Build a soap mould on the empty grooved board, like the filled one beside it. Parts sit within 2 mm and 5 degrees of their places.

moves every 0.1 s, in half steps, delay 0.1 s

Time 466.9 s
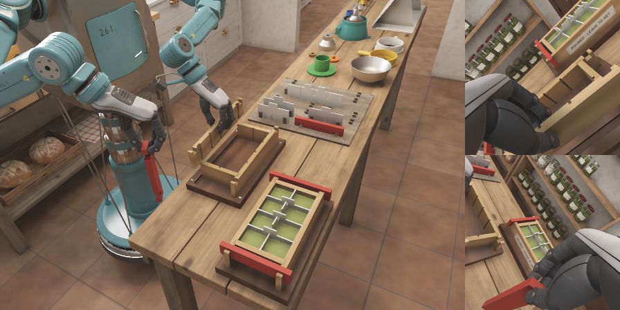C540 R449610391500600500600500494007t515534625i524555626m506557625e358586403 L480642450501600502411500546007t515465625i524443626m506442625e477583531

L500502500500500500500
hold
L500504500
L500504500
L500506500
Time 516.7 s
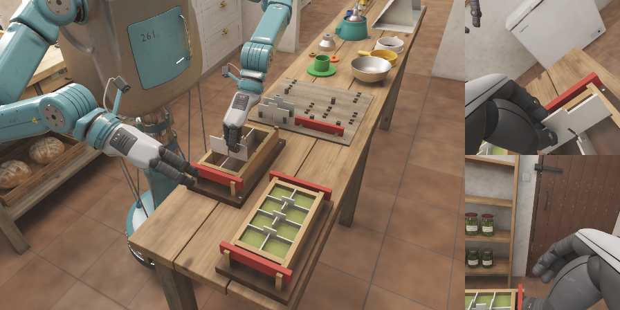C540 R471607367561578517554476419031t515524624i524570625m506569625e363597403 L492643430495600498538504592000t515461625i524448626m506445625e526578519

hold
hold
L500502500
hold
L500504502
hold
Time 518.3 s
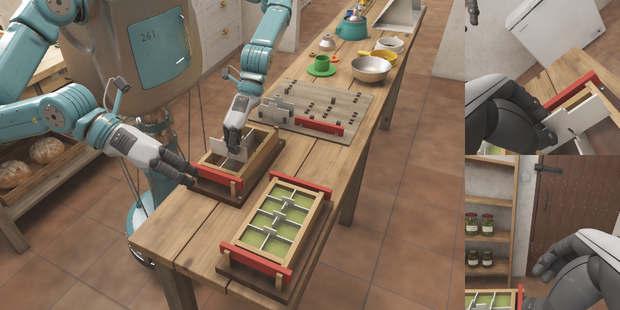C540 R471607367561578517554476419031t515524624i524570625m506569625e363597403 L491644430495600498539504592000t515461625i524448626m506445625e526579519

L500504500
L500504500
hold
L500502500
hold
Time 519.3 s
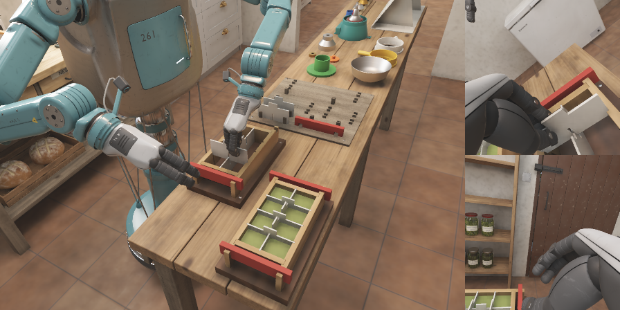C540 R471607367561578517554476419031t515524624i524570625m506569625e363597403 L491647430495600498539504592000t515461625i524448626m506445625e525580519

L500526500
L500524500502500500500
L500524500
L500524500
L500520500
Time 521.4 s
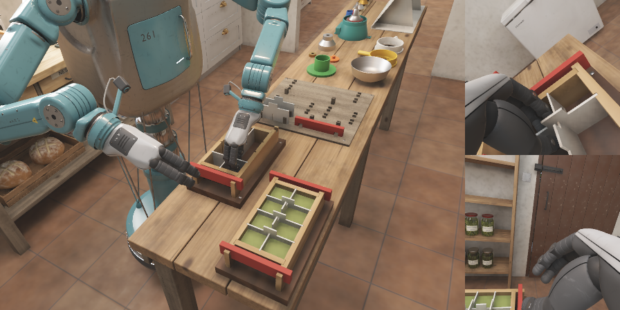C540 R471607367561578517554476419031t515524624i524570625m506569625e363597403 L491656430495600498539503592015t515467624i524436626m506439625e523585517

L500462500i500502500
L500446500
L504442509500502500500
L514448525501504498500
L526460547501504498500e533466541
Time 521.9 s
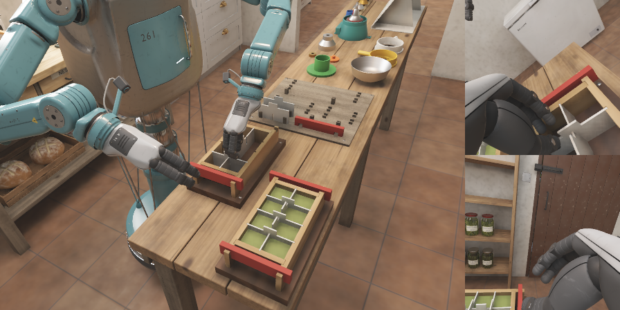C540 R471607367561577517554476419031t515524624i524570625m506569625e363597403 L492646431495600498539504592013t515467625i524439625m506439625e526580519

L537472567501504498500e540470562
L544482580502504500500e539480577
L547488585502504500500e535486584
L547494585e527490586
L546500586502504500500e521494587
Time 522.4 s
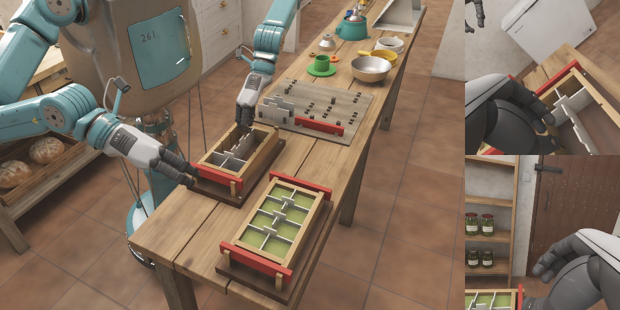C540 R471607367561577517554476419031t515524624i524570625m506569625e363597403 L502638448497600499542502591013t515467625i524439625m506439625e535573536

L545502584e515496587
L547506583502504500500e510496584
L547508583500504498500
L546512586
L545514584502502500500
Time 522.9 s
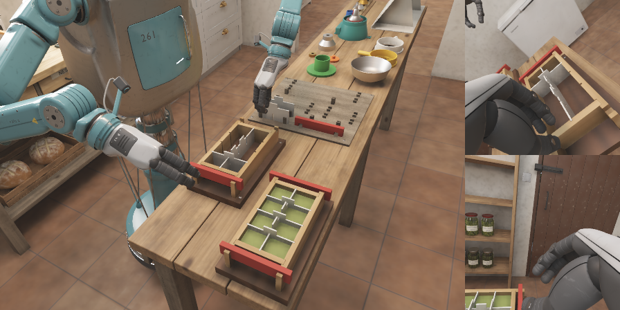C540 R471608367561577517554476419031t515524624i524570625m506569625e363597403 L514639471498600499545502589013t515467625i524439625m506439625e539572559

L544520580502504500500
L539524569501504498500
L532528556501504498500
L522528540
L512526522502502500500
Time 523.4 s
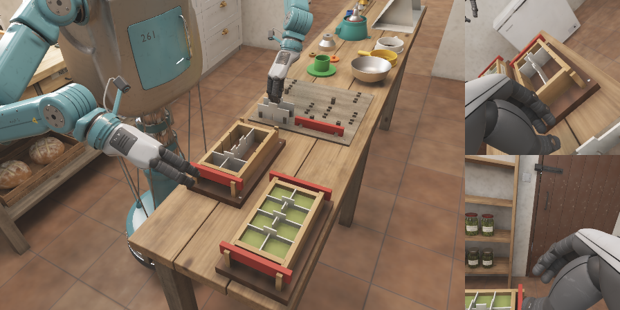C540 R471607367561577517554476419031t515524624i524570625m506569625e363597403 L525645490500600499548501588013t515467625i524439625m506439625e536574578

L504518509e500500500
L503510503
hold
L500502500
hold
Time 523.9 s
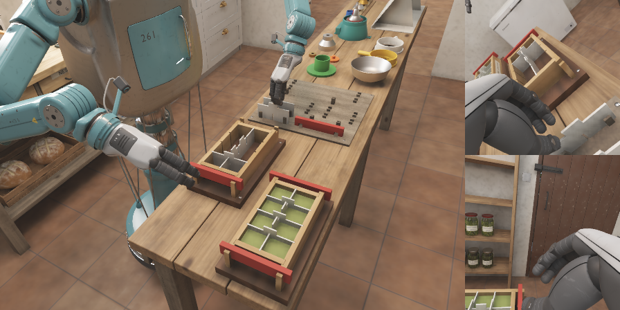C540 R471607367561578517554476419031t515524624i524570625m506569625e363597403 L527649493500600500549500587013t515467625i524439625m506439625e536574579

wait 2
L500504500
L500510498
L500520498
L500526500
L500534502500502498500
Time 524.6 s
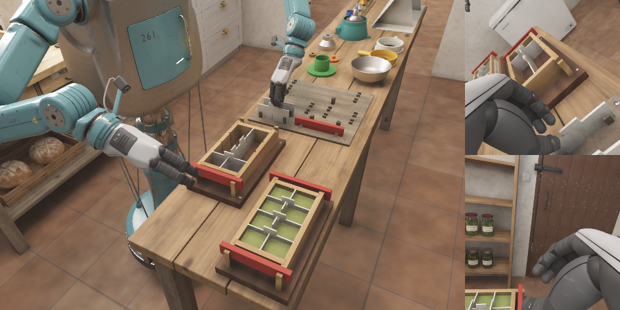C540 R471607367561578517554476419031t515524624i524570625m506569625e363597403 L526651493500600500549500587013t515467625i524439625m506439625e536575578

L500538500
L500530500
L500518500
L500508500
L500504500
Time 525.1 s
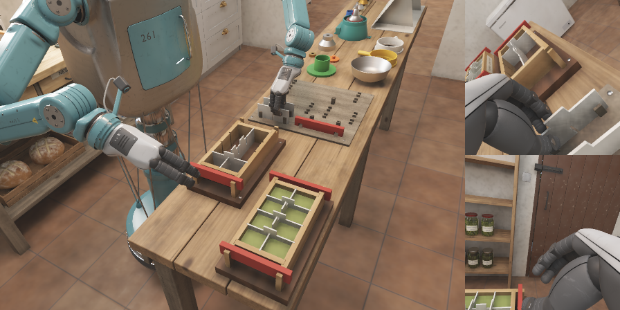C540 R471607367561578517554476419031t515524624i524570625m506569625e363597403 L526659493500600500549500587013t515467625i524439625m506439625e535579577

hold
hold
Lt500496500i500503500m500502500
Lt500494500i500505500m500505500
Li500506500
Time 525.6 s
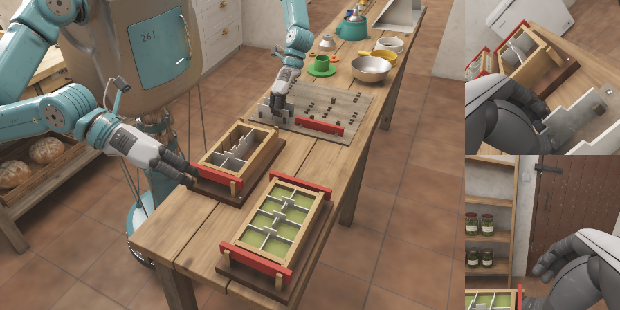C540 R471607367561578517554476419031t515524624i524570625m506569625e363597403 L526659493500600500549500587010t515466625i524441626m506440625e535579576

Lt500494500i500506500m500505500
Lt500494500i500506500m500505500
Lt500499499m500505500
Lt500495498i499502499m500501499
Lt500491497i498504498m500501498
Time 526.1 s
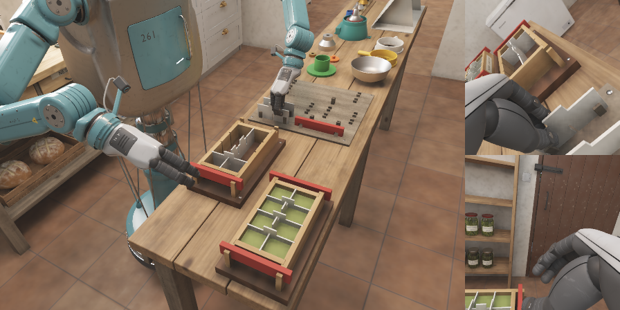C540 R471607367561578517554476419031t515524624i524570625m506569625e363597403 L526659493501600500549500587000t515462625i525447626m507447626e535579576

L500500500t501489496i499503498
L500494500t501491497m500502499
L500484500
L500470500
L500458500
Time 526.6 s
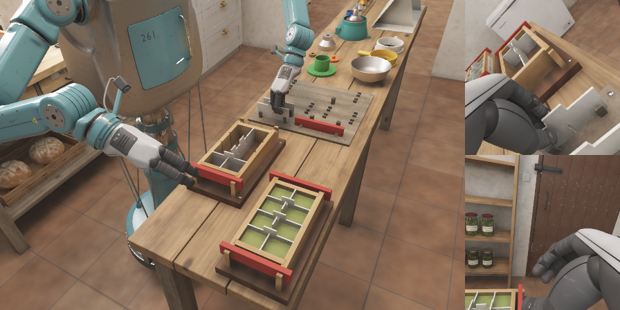C540 R471607367561578517554476419031t515524624i524570625m506569625e363597403 L527657493501600500549500587000t515460624i525446626m507446625e535579577

L500444500e503470512
L500434500e503466512
L500432500e501470512
L497436497e500474510
L486444477
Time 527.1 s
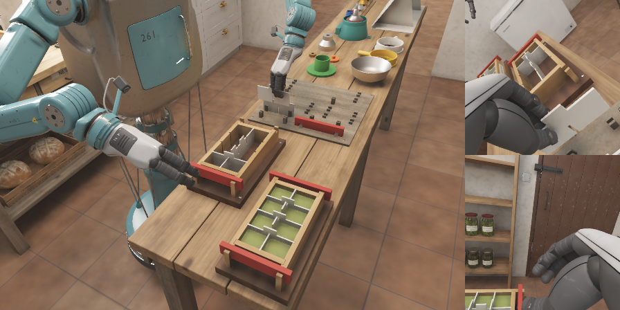C540 R471607367561577517554476419031t515524624i524570625m506569625e363597403 L526641493501600500549500587000t515460624i525446626m507445625e536572580

L477454454
L465466430500500502500
R500500500 L455476416
L451486409e513490408
L451494409
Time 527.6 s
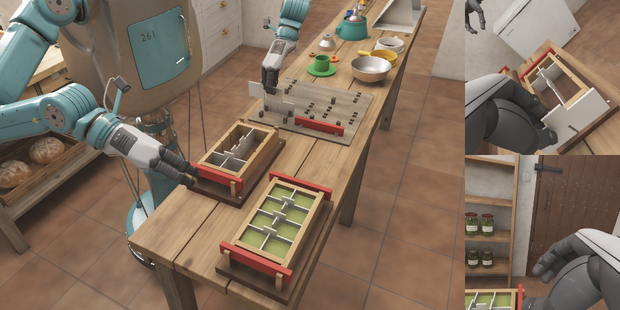C540 R471607367561578517554476419031t515524624i524570625m506569625e363597403 L518631477500600500549500587000t515460624i525446626m507445625e539569569

L451498409
L449502409
L451506409
L452512411
L458518420e476506417
